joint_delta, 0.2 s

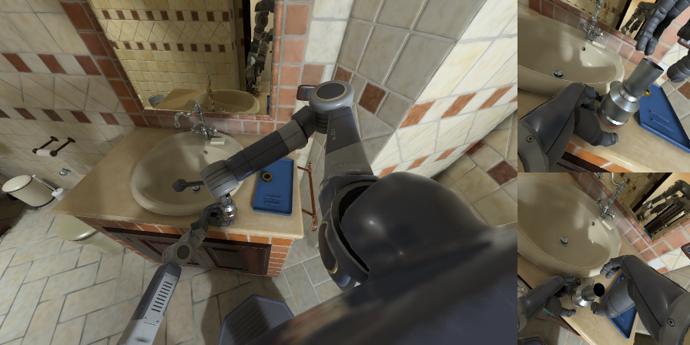R joints 35 97 -107 116 52 -84 113, 458 -147 172, 1 0 -100, 91 -42 1, 60, tips 15 9 124, 24 84 126, 7 84 125, -10 40 66, -21 39 60. L joints 28 18 -73 76 58 -21 25, 459 -135 28, -11 -86 -50, -99 13 0, 48, tips 15 -3 124, 15 -90 126, 7 -43 74, -10 -40 66, -21 -39 59. Torso joints 709. Base. Head -35 48. Camera 99 -45 671, 55 -38 -75, -57 -82 0

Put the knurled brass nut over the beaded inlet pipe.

R559537523507532527455501t500500500i500500500m500501500r500500500l500500500 L497500503501494499506500t500500500i500499500m500500500r500500500l499500499 B500500500
